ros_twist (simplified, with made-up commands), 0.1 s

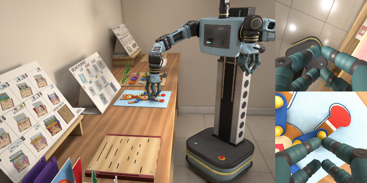R 598 -65 826, 12 -1 -99, 10 100 0, 0, tips 19 -8 131, 19 8 131, -19 8 130, -19 -8 130. L 340 354 1004, 0 0 -100, 91 -41 0, 0, tips 19 7 130, 19 -7 131, -19 -8 131, -19 5 130. Base. Camera 1359 920 1343, -52 -77 -37, -81 58 -7

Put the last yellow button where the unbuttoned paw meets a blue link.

right_twist: {linear: {x: -0.001, y: -0.003, z: 0.074}, angular: {x: 0.00, y: 0.00, z: 0.00}}
right_gripper: {position: 0.020}
right_thumb: {thumb_x: 0.000, thumb_y: 0.000, thumb_z: 0.000}
right_index: {index_x: 0.000, index_y: 0.000, index_z: 0.000}
right_middle: {middle_x: 0.000, middle_y: 0.000, middle_z: 0.000}
right_ring: {ring_x: 0.000, ring_y: 0.000, ring_z: 0.000}
left_twist: {linear: {x: 0.000, y: 0.000, z: 0.000}, angular: {x: 0.00, y: 0.00, z: 0.00}}
left_gripper: {position: 0.000}
left_thumb: {thumb_x: 0.000, thumb_y: 0.000, thumb_z: 0.000}
left_index: {index_x: 0.000, index_y: 0.000, index_z: 0.000}
left_middle: {middle_x: 0.000, middle_y: 0.000, middle_z: 0.000}
left_ring: {ring_x: 0.000, ring_y: 0.000, ring_z: 0.000}
cmd_vel: {linear: {x: 0.000, y: 0.000}, angular: {z: 0.00}}
